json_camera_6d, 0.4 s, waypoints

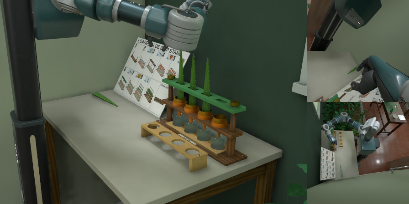R 16 -214 1360, -23 85 48, -90 -37 22, 22, tips 15 21 124, 15 73 125, 6 44 74, -10 40 66, -21 39 60. Base. Camera 595, 1 -94 -35
{"arm": {"position": [0.016, -0.214, 1.360], "rotation": [-0.364, 0.388, -0.847, -0.904, -0.367, 0.220], "gripper": 0.022, "thumb": [0.015, 0.021, 0.124], "index": [0.015, 0.073, 0.125], "middle": [0.006, 0.044, 0.074], "ring": [-0.010, 0.040, 0.066], "little": [-0.021, 0.039, 0.060]}, "base": [0.000, 0.000, 0.000]}

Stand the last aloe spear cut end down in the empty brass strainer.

{"arm": {"position": [-0.077, -0.188, 1.473], "rotation": [-0.031, 0.650, -0.759, -0.965, -0.216, -0.146], "gripper": 0.021, "thumb": [0.014, 0.021, 0.124], "index": [0.015, 0.072, 0.125], "middle": [0.006, 0.044, 0.074], "ring": [-0.010, 0.041, 0.066], "little": [-0.021, 0.039, 0.059]}, "base": [0.000, 0.000, 0.000]}
